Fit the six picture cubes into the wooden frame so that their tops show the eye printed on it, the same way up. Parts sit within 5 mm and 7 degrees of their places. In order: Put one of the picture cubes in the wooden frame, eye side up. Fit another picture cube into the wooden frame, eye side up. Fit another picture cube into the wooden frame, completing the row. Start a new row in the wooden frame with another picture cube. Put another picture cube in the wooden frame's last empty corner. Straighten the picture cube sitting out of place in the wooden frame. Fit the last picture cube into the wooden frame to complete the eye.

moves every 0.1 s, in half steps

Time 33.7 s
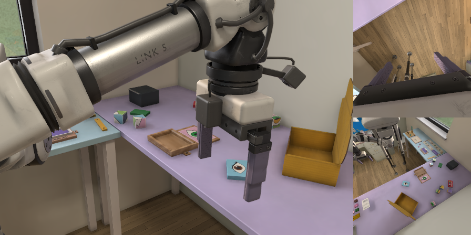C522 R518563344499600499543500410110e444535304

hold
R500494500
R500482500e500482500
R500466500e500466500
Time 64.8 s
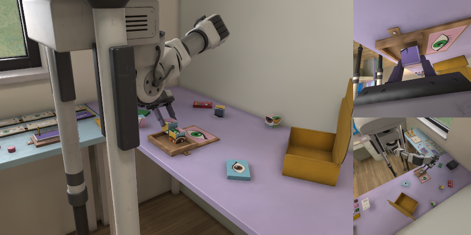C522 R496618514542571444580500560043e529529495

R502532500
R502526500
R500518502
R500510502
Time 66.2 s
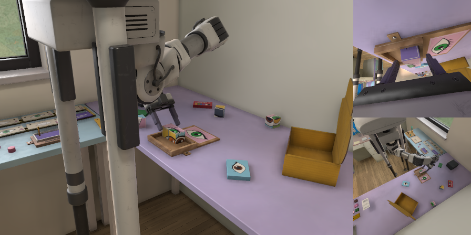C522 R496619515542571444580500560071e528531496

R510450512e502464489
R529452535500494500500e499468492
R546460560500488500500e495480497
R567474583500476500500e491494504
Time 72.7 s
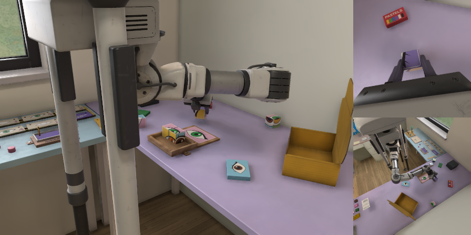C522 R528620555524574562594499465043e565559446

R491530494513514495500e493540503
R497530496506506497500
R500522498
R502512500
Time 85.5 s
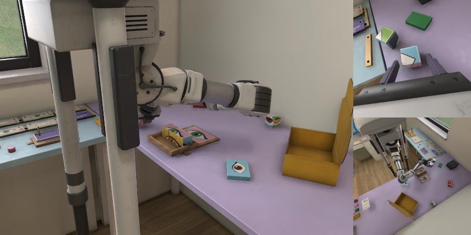C522 R464626541472571565592501540068e558572458

R499506504
hold
hold
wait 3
R500500500502500500486
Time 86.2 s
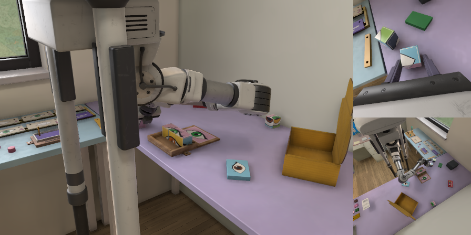C522 R464626542472570565592500540054e557572458

hold
hold
hold
hold
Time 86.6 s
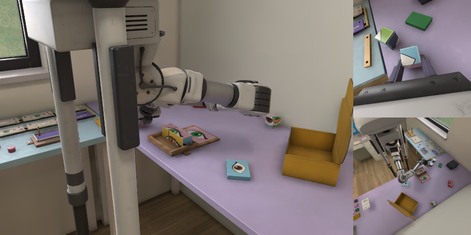C522 R464626542472570566592500540043e557572458

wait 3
R500492500498500500500
R500484500496502499500
R498482500491508496500
R498486500482518493500
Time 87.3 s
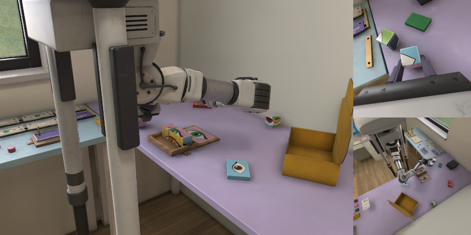C522 R464624542474573564593500537043e557570461

R498488500468528490500
R498488500455538488500e454464590
R496488501449544489500e443464594
R496488501446548494500e437474585
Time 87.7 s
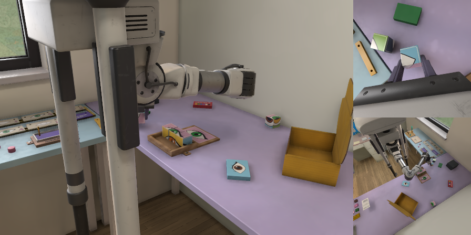C522 R463622542494590544599500513043e548563477

R496488501445548498500e444486568
R496490501448544504500e449498552
R496492501454538507500e462504536
R498494500465530507500e474504523
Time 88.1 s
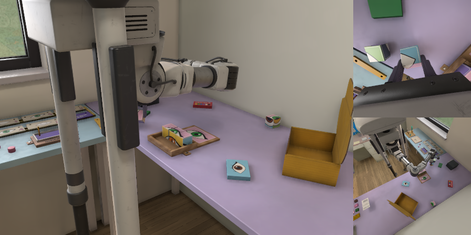C522 R463620542502600508598500480043e538562489

R500496500477522506500
R500498500483516505500
R500500500479518508500
R500502502472526512500
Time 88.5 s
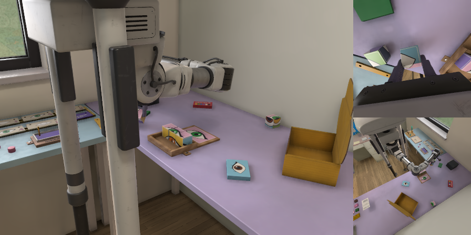C522 R463619542497600491594500466043e535564491

R500506502463536517500
R500508502456542525500
R501506504455546531500e493540493
R501506504457546533500
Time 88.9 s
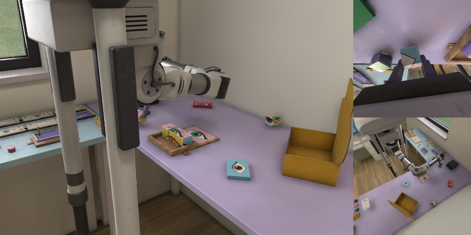C522 R463620543474591466580500440043e532571491

R502508502463542531500
R502510502471536528500
R502510502482526522500
R500510502488516514500
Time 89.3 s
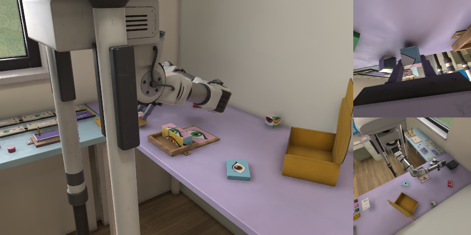C522 R463622543447574458562499421043e533581486

R500516500495508507500
R500520500498502502500
hold
R500504500
